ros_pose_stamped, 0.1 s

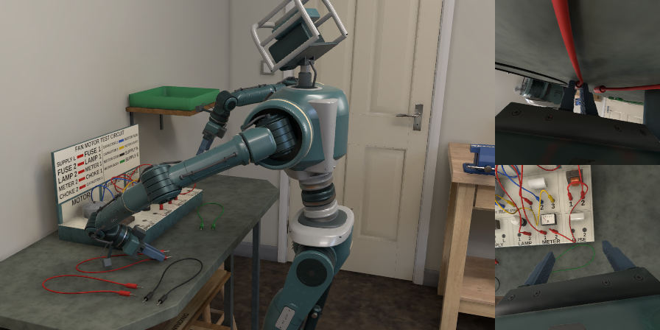R 459 -262 226, 42 6 -91, 13 -99 0, 90. L 404 205 15, -64 -51 -58, 62 -78 0, 11. Base. Camera -290 1482 701, 30 -91 -27, -95 -32 1
right_pose: {position: {x: 0.4586, y: -0.2623, z: 0.2263}, orientation: {x: -0.974, y: -0.064, z: -0.216, w: 0.016}}
right_gripper: {position: 0.0897}
left_pose: {position: {x: 0.4042, y: 0.2048, z: 0.0151}, orientation: {x: 0.839, y: 0.292, z: -0.434, w: 0.151}}
left_gripper: {position: 0.0115}
base: {forward: 0.0000, left: 0.0000, turn_left: 0.000}

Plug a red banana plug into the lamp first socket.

right_pose: {position: {x: 0.4584, y: -0.2603, z: 0.2253}, orientation: {x: -0.974, y: -0.064, z: -0.215, w: 0.016}}
left_pose: {position: {x: 0.4043, y: 0.2037, z: 0.0172}, orientation: {x: 0.842, y: 0.288, z: -0.430, w: 0.150}}
left_gripper: {position: 0.0000}
base: {forward: -0.0001, left: 0.0000, turn_left: 0.000}
